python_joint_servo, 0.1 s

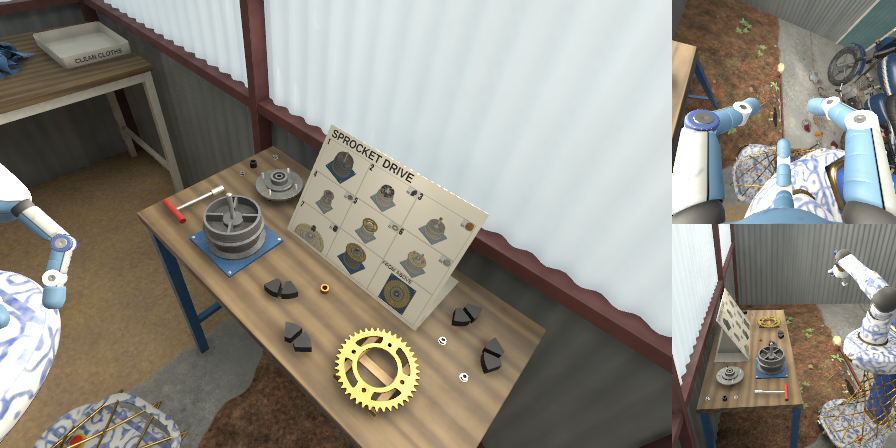R joints 129 -64 47 134 12 53 130, 133 -267 422, -47 -64 -61, -80 60 -1, 62, tips 0 -39 147, 34 19 147, -34 19 147. Torso joints 575. Base. Camera 95 -612 756, 64 27 -72, 45 -89 7
arm.servo_j([2.243, -1.111, 0.827, 2.339, 0.203, 0.924, 2.265])
arm.gripper.move(0.062)
arm.move_thumb(0.000, -0.039, 0.147)
arm.move_index(0.034, 0.019, 0.147)
arm.move_middle(-0.034, 0.019, 0.147)
torso.move(0.575)
base.move(0.000, 0.000, 0.000)

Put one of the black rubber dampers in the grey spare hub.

arm.servo_j([2.233, -1.098, 0.817, 2.335, 0.204, 0.922, 2.253])
arm.move_thumb(0.000, -0.040, 0.147)
